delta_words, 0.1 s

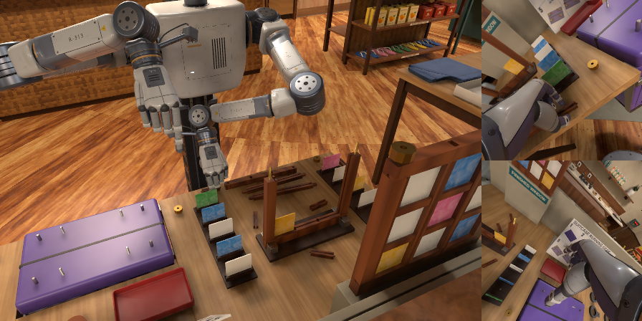R -155 372 596, 0 100 0, 39 0 -92, 72, tips 15 -12 123, 15 105 124, 6 43 74, -10 40 66, -22 39 60. L -113 701 796, 0 100 0, -30 0 95, 11, tips 15 -28 124, 15 -66 126, 7 -43 74, -10 -40 66, -22 -39 59. Base. Camera 719, -2 60 80, 100 3 0

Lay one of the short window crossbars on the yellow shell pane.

R right 0 close 1t500500500i500500500m500500500r500500501l500500500 L down 3 tipaway 0 close 6t500496500i500506500m500500500r500500500l501500500 B500500500
